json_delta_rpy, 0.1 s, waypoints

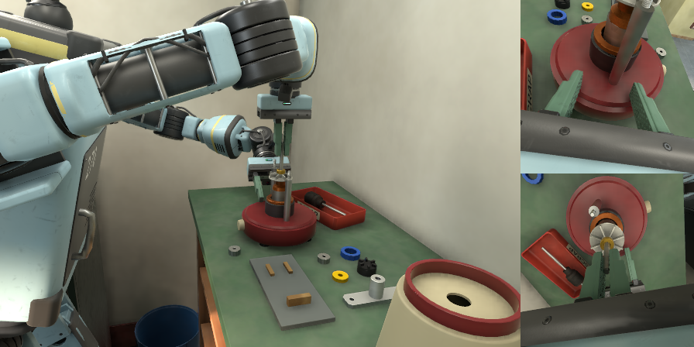R 479 38 202, 0 0 -100, -100 8 0, 7. L 488 105 66, -7 -88 -46, -100 8 -1, 59. Base. Camera 221 -726 399, 25 92 -30, 97 -25 3

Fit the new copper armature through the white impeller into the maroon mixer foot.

{"right": {"position": {"x": 0.0, "y": 0.0, "z": -6.0}, "rotation": {"roll": -0.2, "pitch": -0.1, "yaw": 0.1}, "grip": 0.01}, "left": {"position": {"x": 0.0, "y": 0.0, "z": -8.0}, "rotation": {"roll": -0.2, "pitch": -0.2, "yaw": -0.1}}, "base": {"forward": -0.4, "left": -0.1, "turn_left": 0.0}}
